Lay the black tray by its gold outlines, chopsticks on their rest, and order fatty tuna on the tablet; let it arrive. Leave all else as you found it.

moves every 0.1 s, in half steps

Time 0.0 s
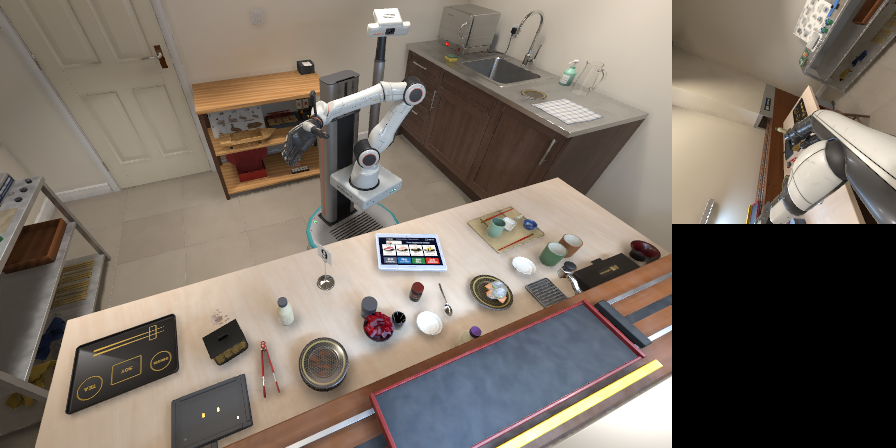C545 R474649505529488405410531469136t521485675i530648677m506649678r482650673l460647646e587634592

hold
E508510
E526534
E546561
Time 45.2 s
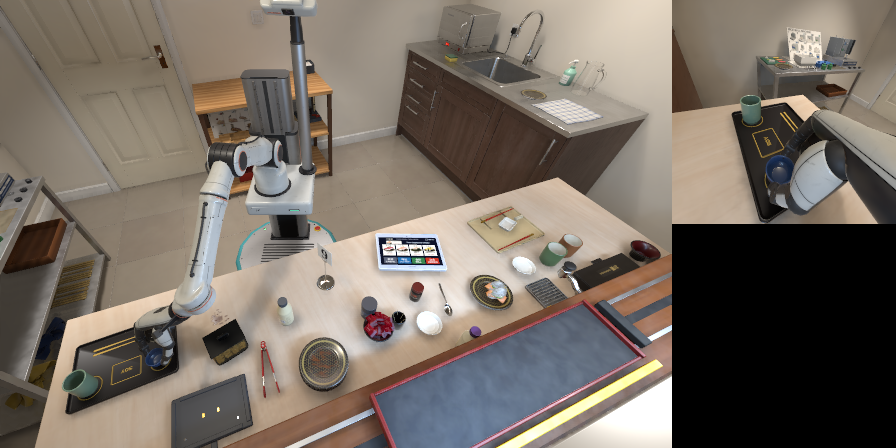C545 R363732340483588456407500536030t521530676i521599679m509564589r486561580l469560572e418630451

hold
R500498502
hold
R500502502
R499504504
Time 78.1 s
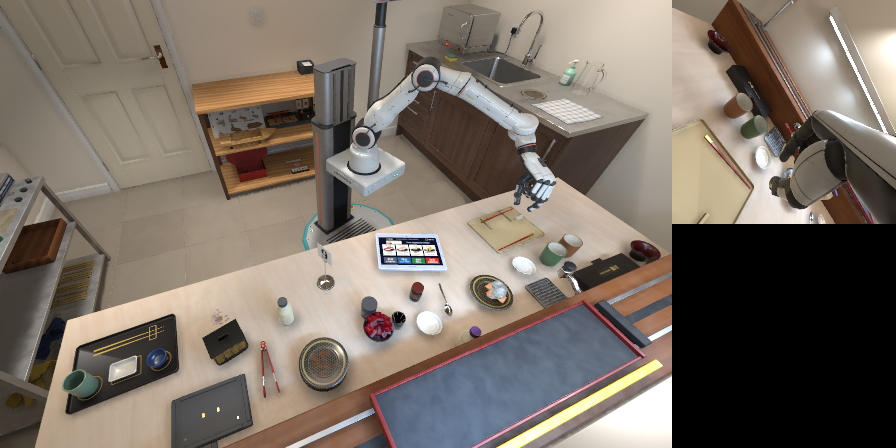C545 R689694473478593471555487417016t521540676i521592678m509562606r486557594l470556585e587601549

R561560557502512508500
R561564557504512509500
R558564558504510509500
R553566560504510509500i500501500m499500500
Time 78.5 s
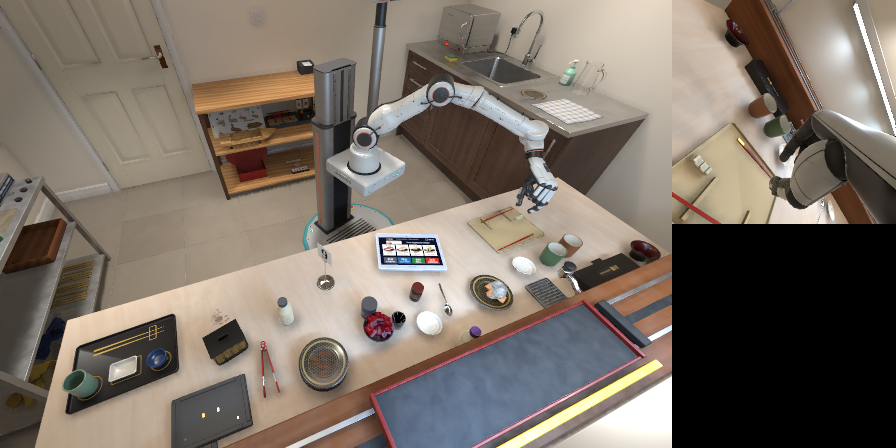C545 R700706484470592475548492413016t521540676i521592678m509562606r486557594l470556585e604616551

R552564561503510507500
R546562555503508507500
R539558549503506507500
R524558530502506504500i501500500
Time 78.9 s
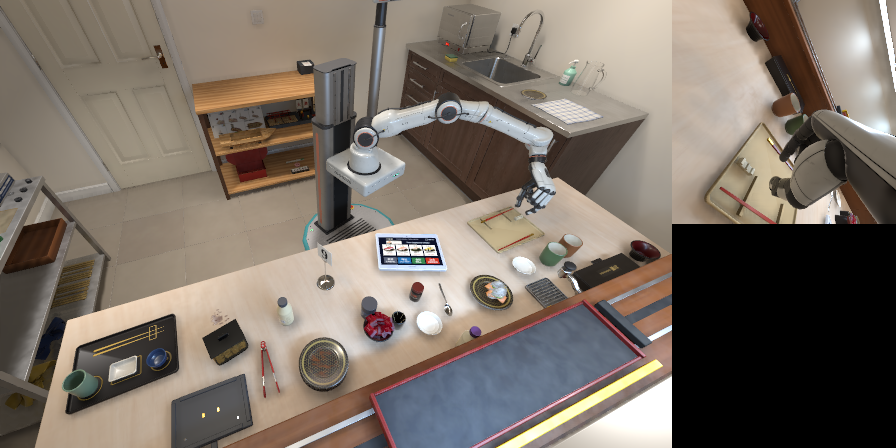C545 R711720497463591480542497409016t521540676i522593678m508562606r486557594l470556585e617636554

R507554511503504502500
R498544499502504501500
R497532498502502501500
R498518499
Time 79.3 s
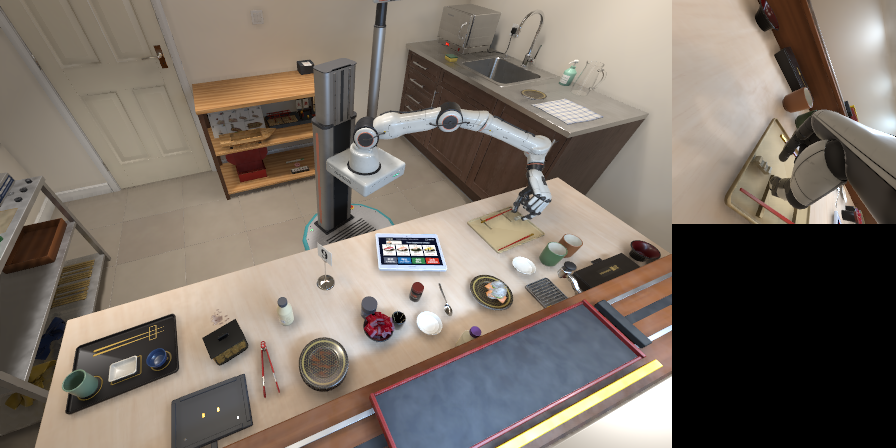C545 R712731498460590483540500408016t521540676i523593678m508562606r486557594l470556585e620645554

hold
hold
hold
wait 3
R497496501
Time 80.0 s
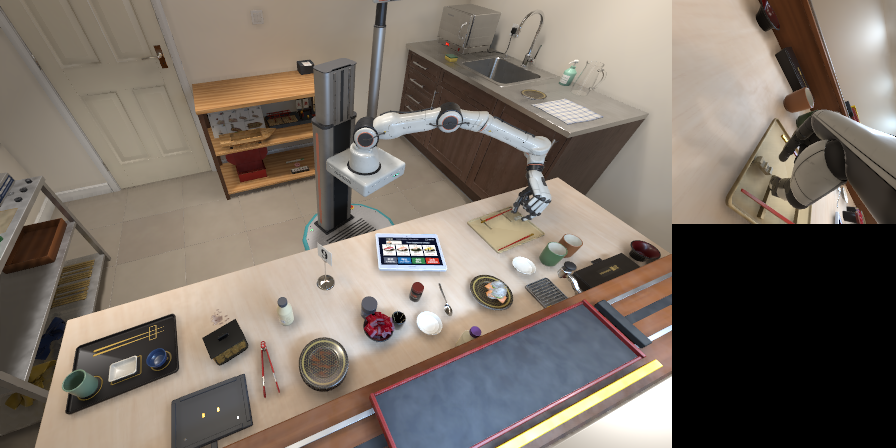C545 R712731498461590483540500408016t521540676i523593678m508562606r486557594l470556585e620646554

hold
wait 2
R497500501
R497504501500502500500
R497508501i499501500
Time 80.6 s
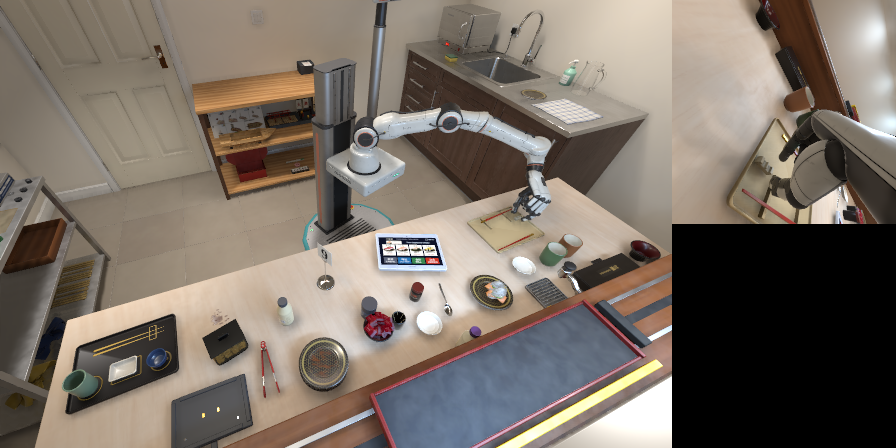C545 R712732498461590483539500408016t521540676i523593678m508562606r486557594l470556585e621646554

R496508500
R496508500
R497510501
R497510501
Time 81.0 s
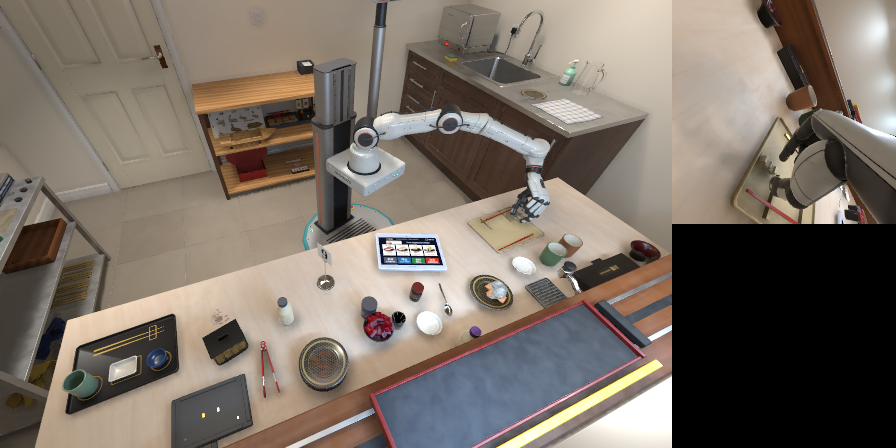C545 R712734498460590483539500408016t521540676i522593678m508562606r486557594l470556585e621648554

R497508501
R498508499
R498510499m499500499
R497506501
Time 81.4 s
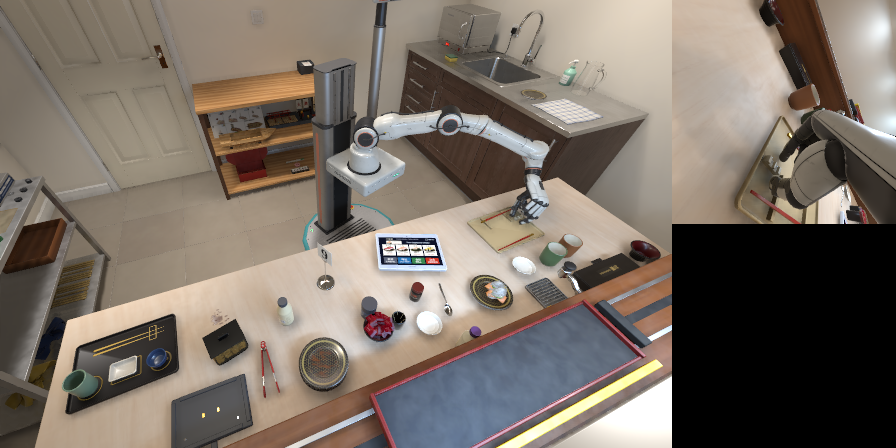C545 R712737498460590483539500408016t521540676i522592678m508562606r486557594l470556585e621649554

R497498501i500501500
hold
Rm499500500
hold
Ri500501501m498500500
R497498501
R497498501m498499500
R497498501
R497496501i500502500m498500500
Rm498500500
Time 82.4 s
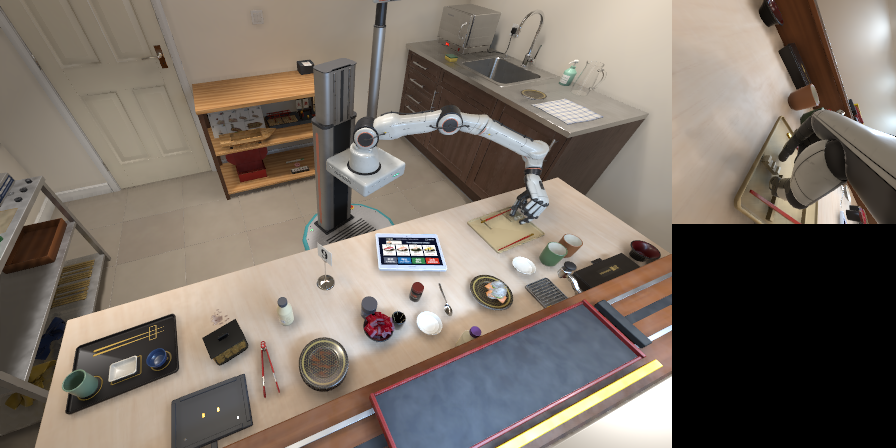C545 R712736498460590483539499408016t521540676i524592679m506562606r486557594l470556585e621649554

Ri501502500m497500500
Ri499502500
Rm497500499
Rm497500499
Rm496500500
R497496501i497503499m497500500
hold
Ri499503500
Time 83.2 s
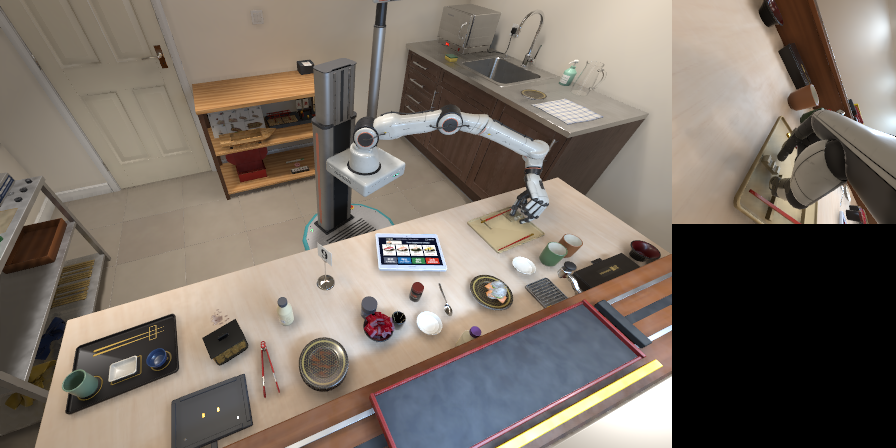C545 R712736498460590483539500408016t521540676i527592677m502562605r486557594l470556585e621648554

Ri502501500
Ri502500500
hold
Rt500504500i500502500
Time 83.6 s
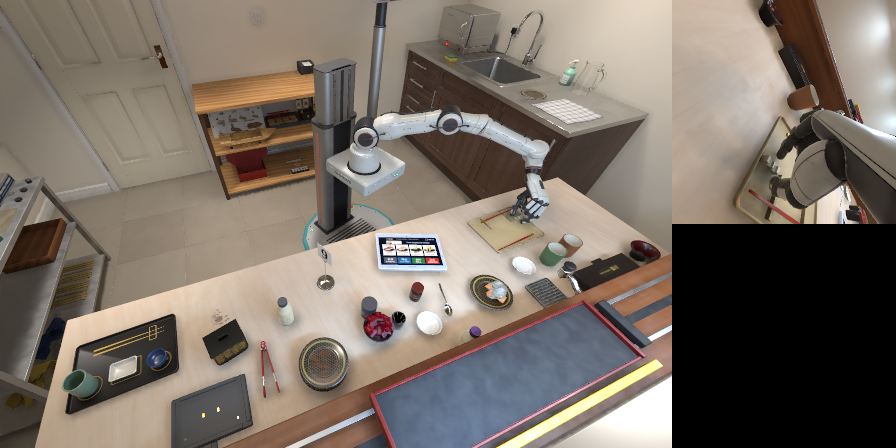C545 R712736498460590483539500408016t521540676i530593678m501561605r486557594l470556585e621648554

hold
Rt500504500
Rt500504500i499503500r499500499
Rt500504500
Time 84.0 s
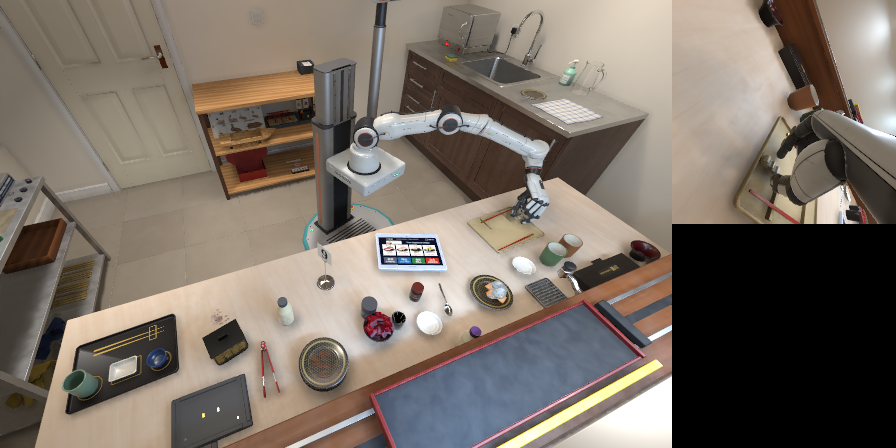C545 R712736498461590483539500408012t522545676i530595677m501561605r485557594l470556585e621648554

Ri499503501
Rt500503500i500507501
Rt500503500
Rt499503500i499506500
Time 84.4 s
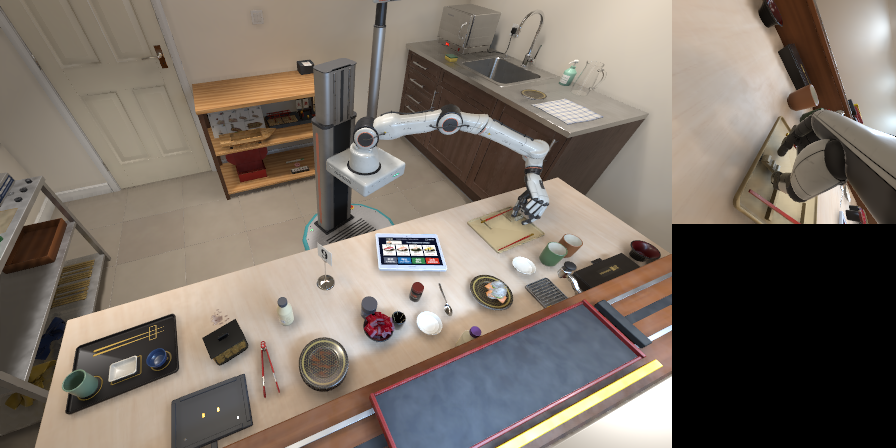C545 R712736498461590483539500408011t522549677i530601678m501561605r485557594l469556585e621648554

Rt499503500i499505500
Rt500503500i499505500
Rt500503500i499505500
Rt500503500i500505500r499500500
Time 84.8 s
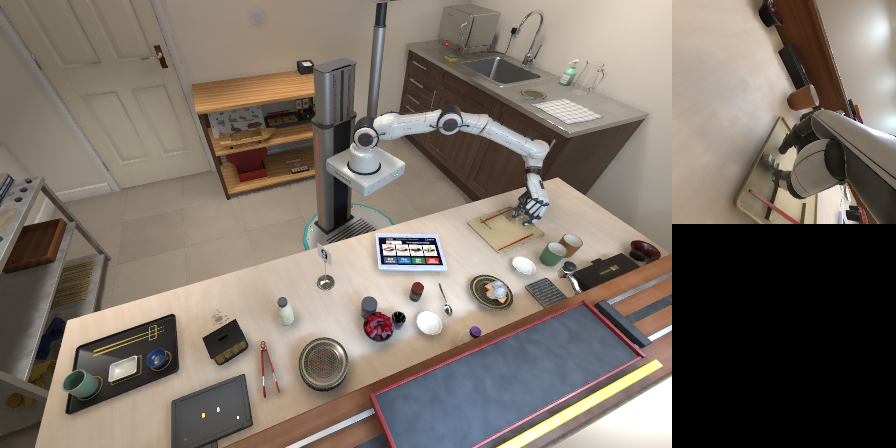C545 R712736498461590483539500408010t521553677i529607678m501561605r485557594l469556585e621648554

Rt500503500i500504500m501500500
Rt500503500i500504500
Rt500503500i500504500
Rt500503500i498503500
